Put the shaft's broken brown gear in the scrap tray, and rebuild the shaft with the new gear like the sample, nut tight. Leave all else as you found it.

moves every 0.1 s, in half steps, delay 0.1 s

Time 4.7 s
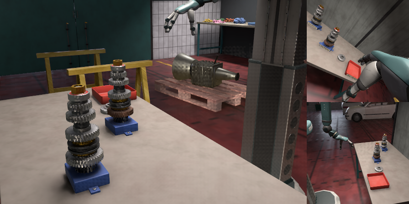C518 R520522576486599496404485477096t515488623i521606624m504606625e551386588

B568500500
B568500500
B568500500
B565500500
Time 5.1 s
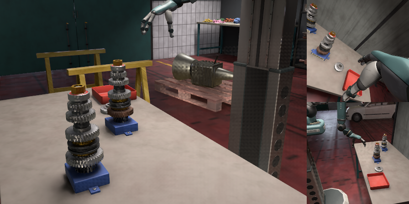C518 R496522559486599496404485477096t515488623i521606624m504606625e527386570

B562500500
B557500501
B550500501
B543500500
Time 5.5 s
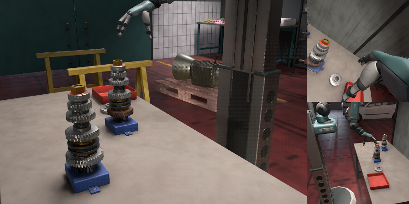C518 R475523543486599496404485476096t515488623i521606624m504606625e507386555

B536500500
B527500500
B518500500
B509500500
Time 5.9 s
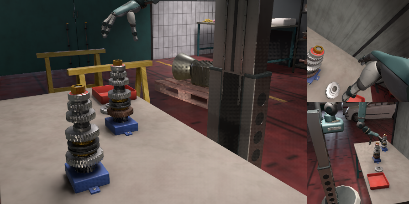C518 R465523536486599496404486476096t515488623i521606624m504606625e496386548

hold
hold
hold
hold
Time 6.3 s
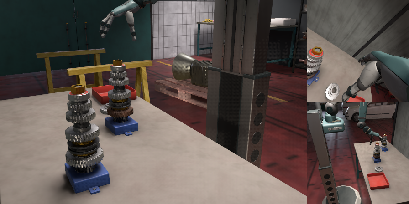C518 R465522536486599496404485476096t515488623i521606624m504606625e496386548

hold
Rm500497500
Ri498500500m500480498
Ri496500500m500453483
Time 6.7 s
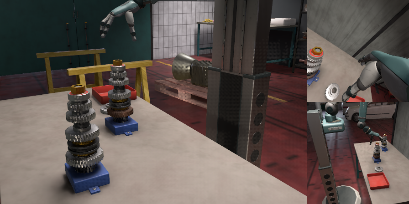C518 R465522536486599496404485476096t515488623i521606624m504600625e496386548

Ri495500500m502444459
Rm502460454
Ri498500500m502484467
hold
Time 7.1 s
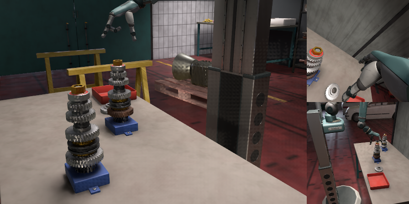C518 R465522536486599496404485476071t515488623i516604624m506544579e496386548

Rm500500495
Rt500502501i499498501
R501502495496502498500t500512501i499489501
R501504486491506496500i500489501
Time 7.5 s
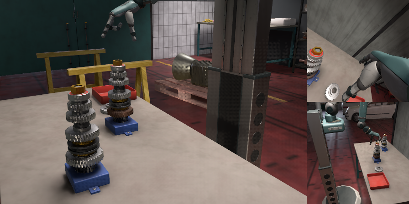C518 R465523536486599495404486477067t515490624i515601625m506544574e496386547

R501508474484510493500t500512501i500486501
R505510465479514489500t500507499i500487500
R505512457477516488500t500506499i500488500
R505514453475518489500t500509500i500489500
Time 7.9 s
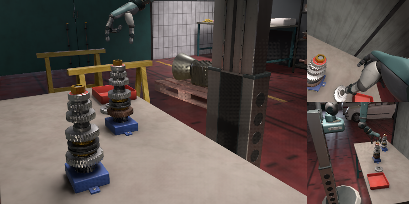C518 R465525528492598483401490489045t515504625i515584625m506544574e496388543

R505516450473518490500t500511500i500495500
R506516448472518491500t500510500i500495500
R508518447473516493500t500509500i500497500
R508516447474514492500t500506499i501488498
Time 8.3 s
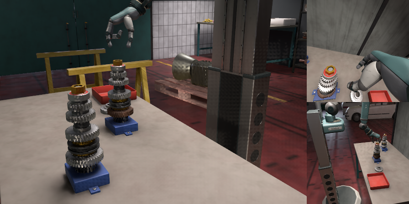C518 R467528516495593464400496504030t515515625i515577626m506544574e494394536

R507514456478512494500t500499500i500499500
R505510469485508498500t501510498i501490498
R503506482492504498500t500501500i499504501
R502502492
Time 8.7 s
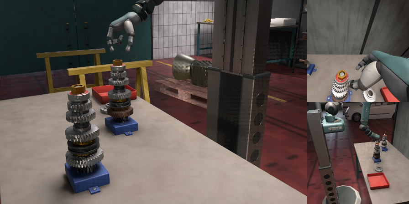C518 R468530509495588453401500510020t516522624i516569624m506544574e494398531

Rt499496501
hold
Rt500499500
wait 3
R498506480498496501500
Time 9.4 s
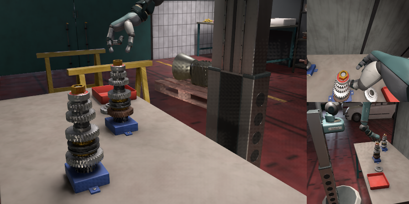C518 R468530508496588453401500510026t515518624i515575626m506544574e494398531

R498512462498492501500
R500518456498492501500
R499522459498492501500
R498526473
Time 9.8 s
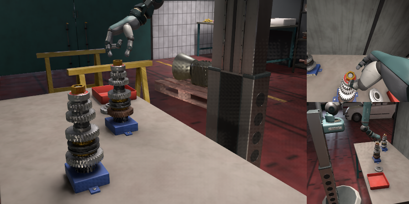C518 R468534500498587451400500504026t515518624i515575626m506544574e495402525

R501528490500498500500
R501518497
hold
hold
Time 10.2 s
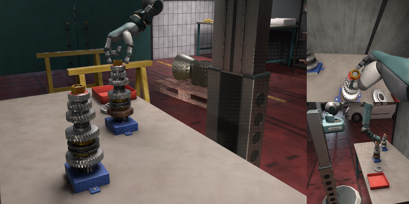C518 R468538498498587451400500503026t515518624i515575626m506544574e493406523

Rt500505500i500494500
hold
Rt500505500i500494500
Rt500504500i500494500
Rt500504500i500494500
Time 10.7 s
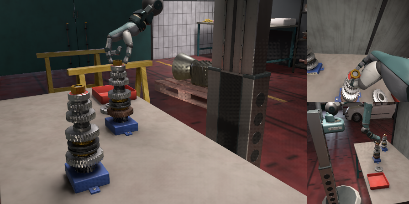C518 R468538498498587451400500503018t515523624i515569626m506544574e493406523

Rt500504500i500498500
Rt500504500i500499499
Rt499500500i500495499
Rt501515496i503480494m500500499
Rt503530488i506466486m500500497
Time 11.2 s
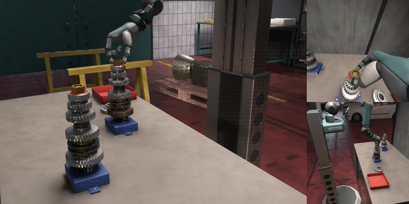C518 R468538498498587451400500503014t515526625i515567626m506544574e493406524

Rt505541480i508457477
Rm500500497
Rm500500497
Rt505539481i508458477m500500497
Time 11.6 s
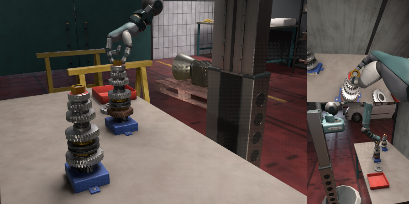C518 R468538498498587451400500503011t515529624i516565626m506544570e493406524

Rm500500497
R500500500502498499500
R501498497512490500500m500500497
R500498496521480499500
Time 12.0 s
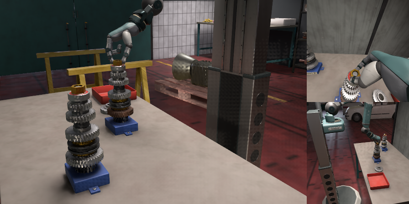C518 R468538498500589454400500500011t516529624i515565626m506544567e494405524

R499498494526474501500m500500497
R500498493524472502500
R500498493523472503500
R500498493524472505500t501539480m500501498
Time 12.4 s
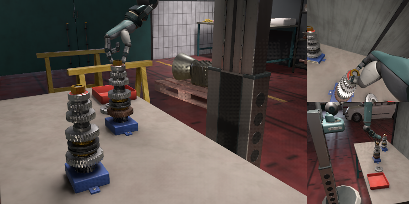C518 R467538498505596472402499481011t520528624i515565625m506544564e496401524

R502498492524470505500
R504498491522470506500t497540480
R504498491520470507500
R506498490520468509500t494539481
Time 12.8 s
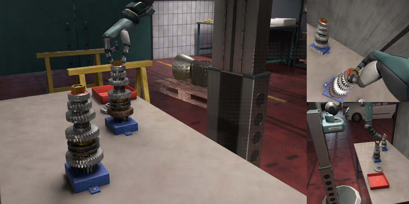C518 R467538498504599489408500460011t525529624i515565625m506545562e497399524

R506498490520468509500
R506498490520468509500t492538481
R508500490518468510500
R507500491516470511500
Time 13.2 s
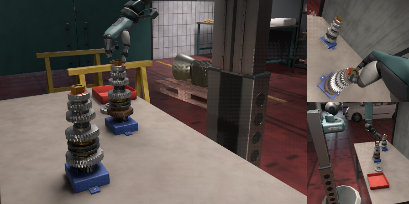C518 R467538498497600503420500440011t523529624i515565625m506545562e499398523

R506500494510482508500
R504500495t493538481i508457476
hold
hold
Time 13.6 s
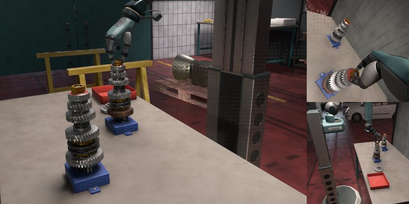C518 R468538497493600507425499434011t511529623i517565625m506545562e499398522

R499498503502500499500t504530488i505467485
Rt504511498i500488497
Rt504499500i499502500
Rt504497500i500504500
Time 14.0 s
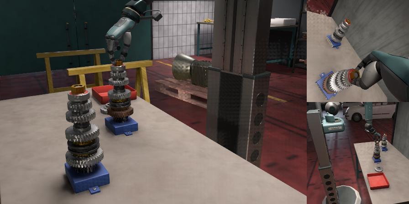C518 R468538497494600507425500433013t509527624i516565626m506545562e499398522

Rt503496500i501505500
Rt503485500i500515500m500499505
R502500503496506498500t503487501i499515500m500498507
R506500506495510496500t503492501i499508500m500499508
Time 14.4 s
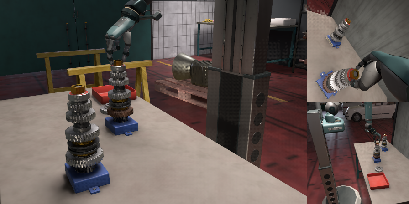C518 R468538497495600506424500435031t513516624i516579626m506544566e499397522

R507500508494512494500i499500500m500500506
R507500508492512495500m500500505
R507500508492512495500
R506500506494512494500m500500502
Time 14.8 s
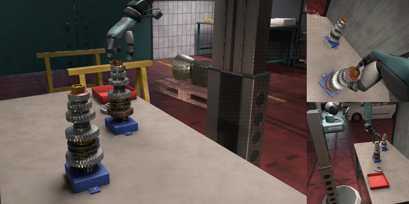C518 R470538499499600502419500442033t515514625i515580626m506543573e499397523

R505500504
hold
hold
hold
R519500493500496500500i500497499
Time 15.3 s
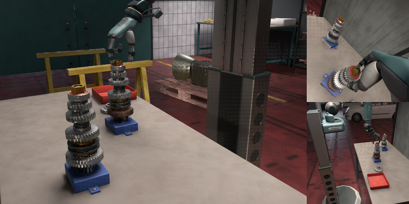C518 R470538499500600500417500444034t515514625i515581626m506543574e499397523

R538500489500492500500i500496499
R542500501500494500500
R535500516i501493500
R518498531500504500500i500493500
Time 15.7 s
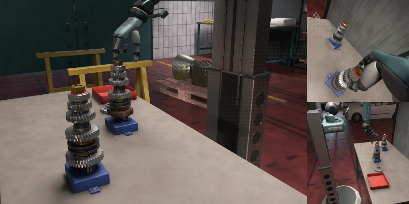C518 R477538498500600500419500441034t515514625i515582625m506543574e501397520

R498498540500510500500i500494500
R480500540500512500500
R464500529500512500500i498501500
R460500507i498505500
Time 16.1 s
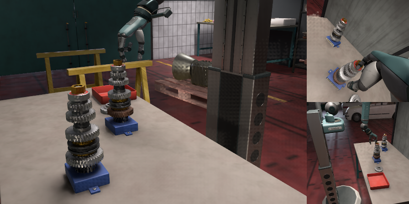C518 R477537506500600500416500446029t515514625i516572625m506543574e498397525

R464500486i498507501
R480500470500496500500i499509501
R496500458500492500500i500511501
R518500457500488500500i501507500
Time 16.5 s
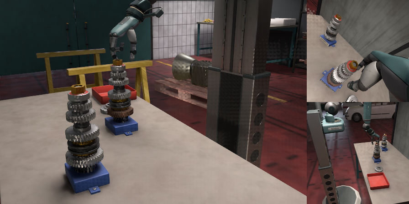C518 R471537503500600500415500447032t515514625i513580625m506543574e499397524

R538502466501488502500i502500500
R543500491500492500500i503496500
R534500515i502494500
R518500531500504500500i501492500
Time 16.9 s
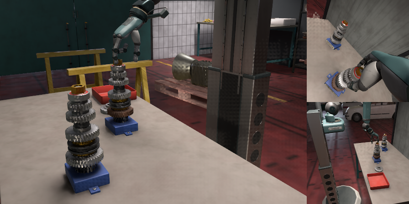C518 R477537498500600500419500441036t515514625i516585625m506543574e501396521

R499500538500508500500i500494500
R480500537500512500500
R461498532500512500500i497499500
R456500512500508500500
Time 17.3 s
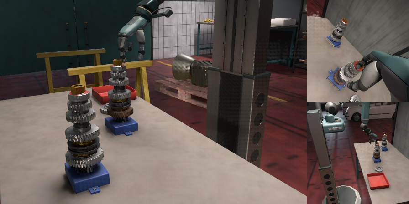C518 R477537505500600500416500446029t515514625i517572625m506543574e498396525

R462502487500502500500i497507501
R481502467500496500500i498509501
R496500458500492500500i499511501
R518500457500488500500i500508500
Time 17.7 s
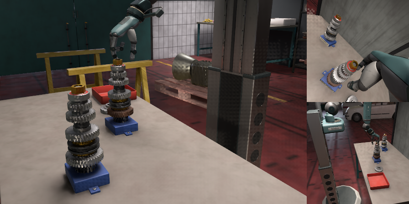C518 R471537503500600499415500447033t515514625i513580626m506543574e499397524

R538500466502488499500i502500500
R542500489502490499500i503496500
R534498515500496500500i502493500
R518500531500504500500i501492500
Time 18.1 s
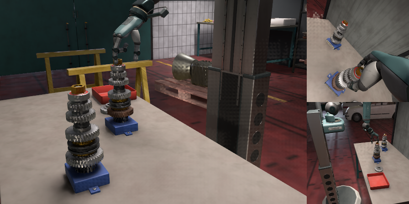C518 R477537498500600500419500441036t515514625i515587625m506543574e501396521

R500500539500510500500i500491500
R481500539500512500500i499493500
R461498532500512500500
R455500510500508500500i497503500
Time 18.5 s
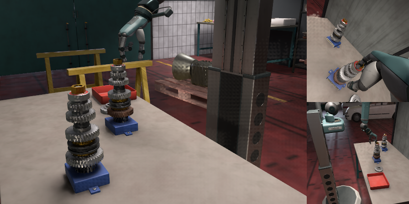C518 R477537505500600500416500446029t515514625i517573625m506543574e499396525

R461502486i497506500
R479500468500496500500i497509501
R496500458500492500500i499512501
R517500455500488500500i500512501
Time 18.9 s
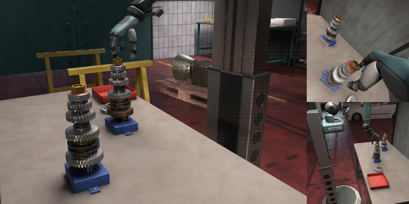C518 R471537504500600500415500447030t515514625i514576625m506543574e499396524

R539502460500486500500i501503500
R545500485i502497500
R534498515i502494500
R515500533500504500500i501494500
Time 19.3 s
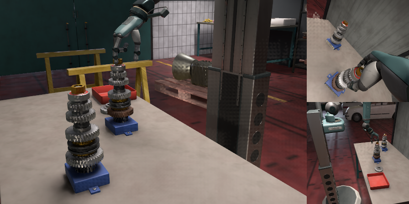C518 R478537498500600500419500441035t515514625i514585625m506543574e501396521

R499502538500508500500i500493500
R479500538500512500500i499493500
R460500535500514500500i498498499
R454500513i497504500
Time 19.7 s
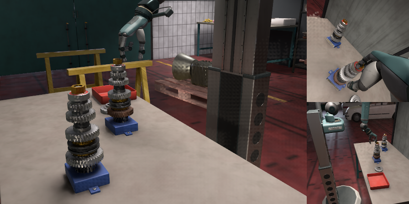C518 R477536505500600500416500446029t515514625i518572625m506543574e499396525

R461502488i497507500
R478502467502496499500i497509501
R494500459500492500500i499510501
R504500467500492500500i500506500
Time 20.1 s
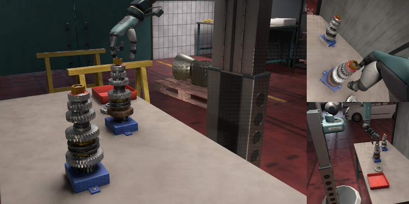C518 R470537503500600500415500447033t515514625i513581625m506543574e499396524

R508500482i501500500
R506500494i502498500
Ri503495500
Ri503494500
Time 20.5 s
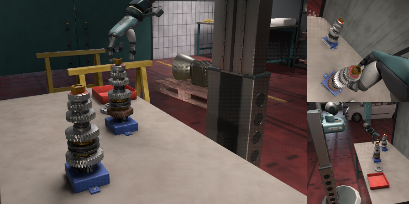C518 R471537500500600500417500445036t515514625i513586625m506543574e499396523

R502500499i502493500
Ri502492500
Ri501492500
Ri501491500
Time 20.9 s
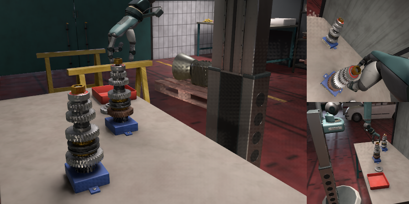C518 R471537500500600500417500445035t515514625i515584625m506543574e499396523

Ri501490500
R508500498i501490500
R523500491500494500500i501489500
R537500487500492500500i501489499
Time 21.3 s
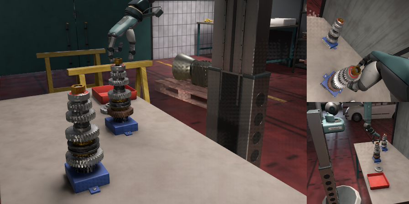C518 R471537499500600500417500444035t515514625i515583626m506543574e500396522

R541502499i501487499
R534500517i500488499
R515500533502504499500
R496500540500508500500i499502500
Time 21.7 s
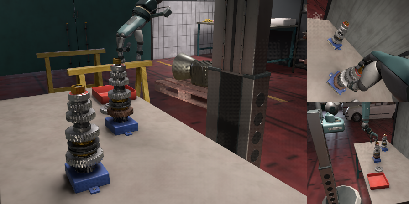C518 R479537500500600500419500442029t515514625i516571625m506543574e501396522

R478500534500512500500i499507501
R467500522500510500500i499510501
R464500503500506500500i499510501
R466502483500500500500i499511500
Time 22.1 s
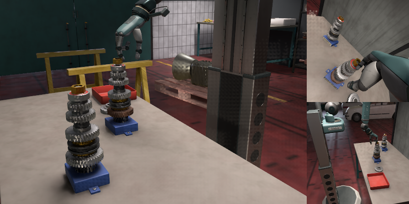C518 R474537507500600500415500448029t515514625i516572625m506543574e498396526

R480502466500494500500i499512500
R500502456500490500500i500510500
R523500461500488500500
R536498474500490500500i502498500
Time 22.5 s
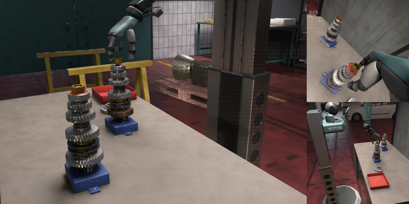C518 R471537500500600500417500445036t515514625i513587625m506544574e500396523

R539500495500492500500i502495501
R533500513500498500500i502492501
R517500529501504497500i501490500
R499500538500508500500i500491500
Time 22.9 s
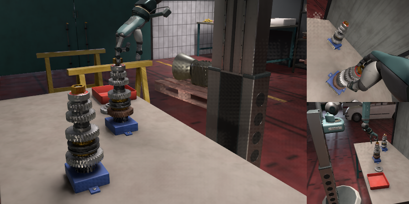C518 R478537500500600500419500442035t515514625i517584626m506543574e501396522

R479502538500512500500i498495499
R461502528500512500500
R458502504i498505500
R465502484i498508501
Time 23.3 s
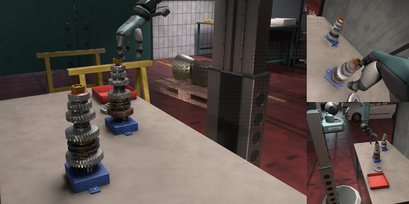C518 R474537507500600500415500448028t515514625i516572625m506543574e498396526

R483500468500496500500i498509501
R502500460500490500500i499507500
R524500462502488499500i501501500
R536500474502490499500i502497500
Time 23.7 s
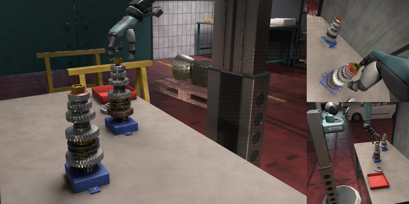C518 R471537500500600500417500445035t515514625i513585625m506543574e500396523

R539500495500494500500i502494500
R533500516i501493500
R517500532500504500500i500493500
R497500539500510500500
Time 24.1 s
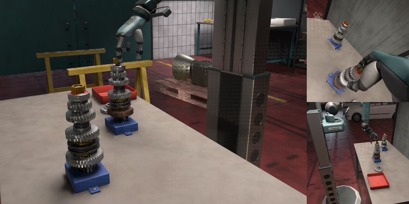C518 R479537500500600500419500442033t515514625i516580625m506543574e501396521

R477500535500512500500
R463502524500510500500
R460502503500506500500i499506500
R465502484i499508500
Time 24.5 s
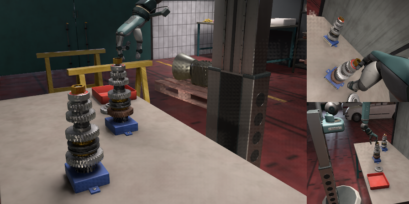C518 R474537507500600500415500448029t515514625i515573625m506543574e498396526

R483500468502496499500i500508500
R497500460502492499500t500501500i501501501
R498498469500494500500t500505499i502491500
R492498482t501510499i502484499m500500497
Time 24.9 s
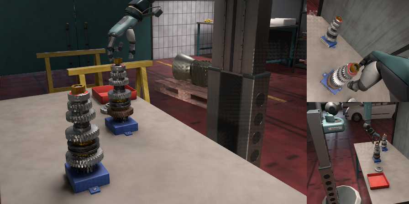C518 R470537500500600500416500445034t515514625i514583625m506543574e499396523

R486498488t501513498i502482498
R487498489m500500497
R493498492t499496501i499504501m500500502
Rt499492501i499509501
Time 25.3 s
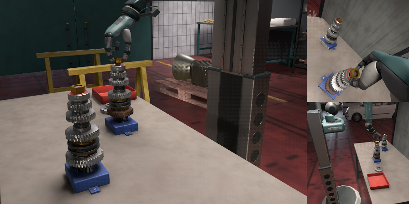C518 R468536498500600500416500445015t516525623i516567624m506543571e499396523

Rt499492501i499510501
Rt500506500i500492500
Rt500513500i500488500m500500501
Rt500513500i500487500
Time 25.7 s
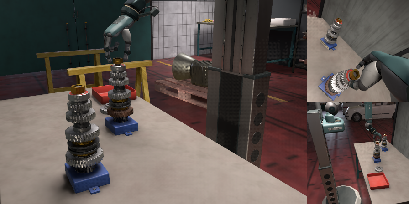C518 R468536497500600500416500445021t515522624i515572626m506543574e499396523

Rt500502500i500497499
Rt501505498i501493497m500500498
Rt501510497i502488496m500500497
Rt501512497i502488497
